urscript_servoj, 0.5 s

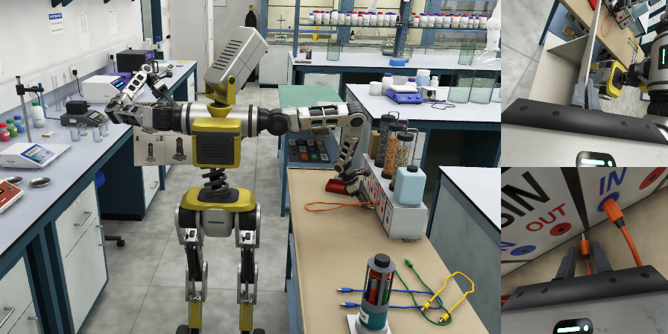R joints -2 100 -62 103 44 -52 -30, 153 -633 23, -16 -56 -81, -96 28 0, 32. L joints 76 58 -49 83 130 -109 151, 415 259 378, -25 -70 -67, -86 -15 48, 3. Torso joints 464. Base. Camera -1538 -180 886, 92 3 -38, 5 -100 2
servoj([-0.0356, 1.7495, -1.0763, 1.8039, 0.7685, -0.9037, -0.5197]) # right
rq_move(182) # right
servoj([1.3253, 1.0202, -0.8566, 1.4436, 2.2614, -1.8991, 2.6291]) # left
rq_move(249) # left
set_torso([0.464])
set_base([0.000, 0.000, 0.0000])

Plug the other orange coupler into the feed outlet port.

servoj([-0.0398, 1.7270, -1.0778, 1.7733, 0.7610, -0.8933, -0.5258]) # right
rq_move(255) # right
servoj([1.3258, 1.0190, -0.8567, 1.4407, 2.2653, -1.9009, 2.6316]) # left
rq_move(255) # left
set_base([0.000, 0.000, -0.0001])
